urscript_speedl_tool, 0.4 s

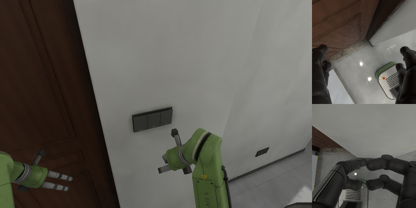R 52 502 401, -27 83 49, 91 6 40, 0, tips 0 0 147, 18 11 109, -18 11 109, -18 -11 109. L -431 614 393, 12 91 41, 98 -5 -19, 126, tips 18 74 147, 18 -74 147, -18 -74 147, -18 74 147. Camera 1718, 0 52 86, 100 0 0

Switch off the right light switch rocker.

speedl(in_tool([0.185, 0.029, -0.134, -0.17, 0.63, -0.34]), a=5) # right
rq_move(255) # right
set_thumb([0.000, 0.000, 0.000]) # right
set_index([0.000, 0.000, 0.000]) # right
set_middle([0.000, 0.000, 0.000]) # right
set_ring([0.000, 0.000, 0.000]) # right
speedl(in_tool([0.000, 0.000, 0.000, 0.00, 0.00, 0.00]), a=5) # left
rq_move(0) # left
set_thumb([0.000, 0.000, 0.000]) # left
set_index([0.000, 0.000, 0.000]) # left
set_middle([0.000, 0.000, 0.000]) # left
set_ring([0.000, 0.000, 0.000]) # left
